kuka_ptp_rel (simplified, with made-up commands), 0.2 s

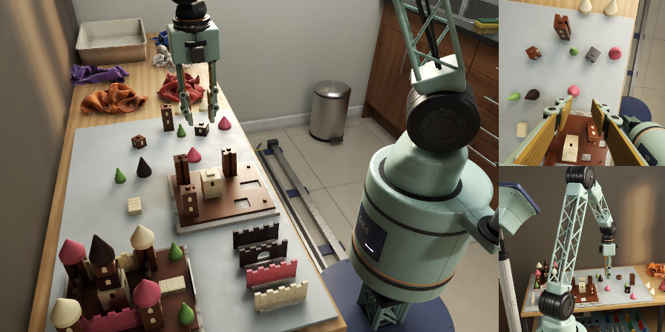R joints 35 22 122 1 36 54, 517 -339 939, -1 2 -100, -100 1 1, 47. Torso joints 22. Base. Camera 645 598 1454, -22 -77 -60, -96 28 0

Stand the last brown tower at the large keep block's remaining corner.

PTP_REL {A1 2.15, A2 2.68, A3 -5.06, A4 -0.14, A5 2.30, A6 -1.70}
